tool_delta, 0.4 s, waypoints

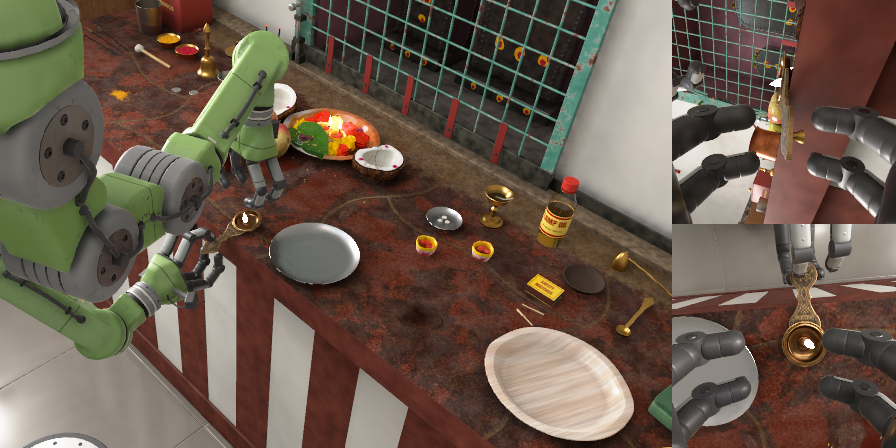R -90 732 945, -7 99 -8, -68 1 73, 48, tips 18 -32 131, 18 32 131, -18 32 131, -18 -32 131. L -150 837 934, 60 -18 78, 23 97 4, 34, tips 18 25 131, 18 -26 131, -18 -24 130, -18 25 130. Camera 832, 6 64 77, 100 -10 0

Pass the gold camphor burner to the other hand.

R498527501499501501499t500500500i500500501m500500501r500500501 L496498504500497518491t500497500i500506500m500505500r500495500
